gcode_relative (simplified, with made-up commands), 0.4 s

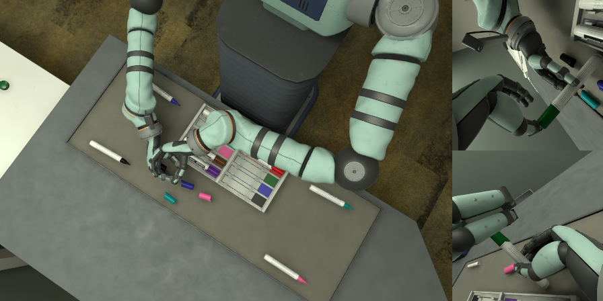R 510 -21 884, -4 99 -15, 94 -2 -33, 11, tips 13 27 104, 18 50 106, 3 50 105. L 534 -28 953, 85 15 -51, -14 99 5, 32, tips 8 -16 104, 17 -60 105, 4 -61 105. Base. Camera 556 161 1893, -16 -10 -98, -54 84 0

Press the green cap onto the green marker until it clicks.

T1 G91 G1 X-0.3 Y1.1 Z3.7 A-0.1 B0.3 C0.3 S0.0
T2 G91 G1 X-15.3 Y46.4 Z41.0 A-6.3 B0.1 C10.6 S24.3
T2 M100 (thumb) -6.0 1.6 1.1
